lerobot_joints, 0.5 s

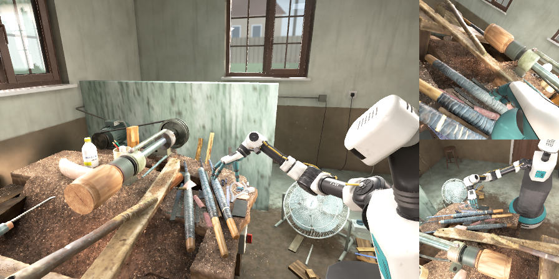R joints 58 61 75 90 -83 -32, 596 -517 146, 14 23 -96, 87 44 23, 96, tips 15 -12 123, 21 106 124, 4 106 125, -13 107 122, -28 104 102. Torso joints 94. Camera 400 491 679, 25 -92 -31, -96 -26 -1
{"j1.pos": 58.1, "j2.pos": 61.2, "j3.pos": 75.3, "j4.pos": 89.6, "j5.pos": -83.2, "j6.pos": -31.7, "grip.pos": 100, "thumb_x.pos": 14.9, "thumb_y.pos": -12.1, "thumb_z.pos": 123.1, "index_x.pos": 21.1, "index_y.pos": 105.7, "index_z.pos": 124.2, "middle_x.pos": 4.0, "middle_y.pos": 106.3, "middle_z.pos": 125.3, "ring_x.pos": -12.5, "ring_y.pos": 106.7, "ring_z.pos": 121.6, "little_x.pos": -28.1, "little_y.pos": 104.4, "little_z.pos": 102.2, "t1.pos": 94.0}

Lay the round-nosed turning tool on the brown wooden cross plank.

{"j1.pos": 58.6, "j2.pos": 69.3, "j3.pos": 80.8, "j4.pos": 98.2, "j5.pos": -79.7, "j6.pos": -28.6, "grip.pos": 100, "thumb_x.pos": 14.9, "thumb_y.pos": -12.0, "thumb_z.pos": 123.1, "index_x.pos": 21.1, "index_y.pos": 105.6, "index_z.pos": 124.3, "middle_x.pos": 3.9, "middle_y.pos": 106.3, "middle_z.pos": 125.3, "ring_x.pos": -12.6, "ring_y.pos": 106.7, "ring_z.pos": 121.6, "little_x.pos": -28.2, "little_y.pos": 104.3, "little_z.pos": 102.2, "t1.pos": 45.0}
